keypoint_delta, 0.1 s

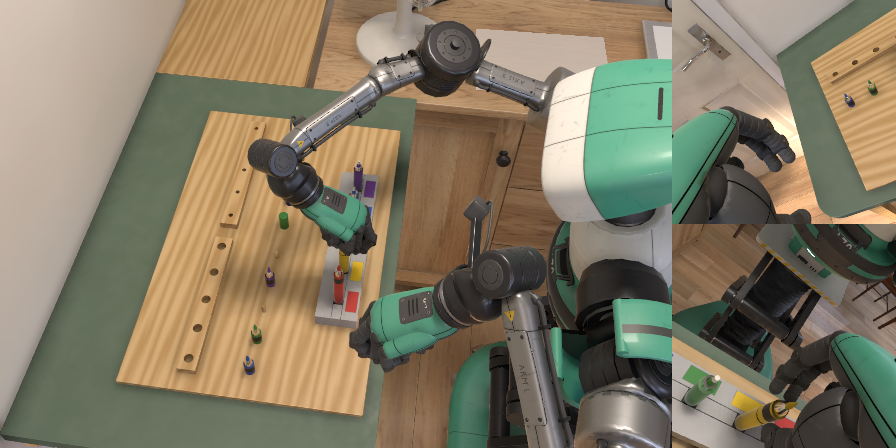R 12 1002 718, 0 100 -1, 98 0 -20, 25, tips 15 27 125, 24 66 125, 6 67 126, -10 42 64, -22 39 59. L 75 842 443, 1 100 1, 100 -1 -1, 42, tips 15 -18 124, 23 -75 125, 6 -75 125, -10 -40 66, -21 -39 59. Base. Camera 1121, 0 80 60, 100 0 0

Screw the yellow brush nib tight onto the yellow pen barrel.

R500500498497499479504500526t500499500i500500500m500500500r500500501l501500500 L500500500501499500501499500t500501500i500500500m500500500r500500500l500500500 B500500500
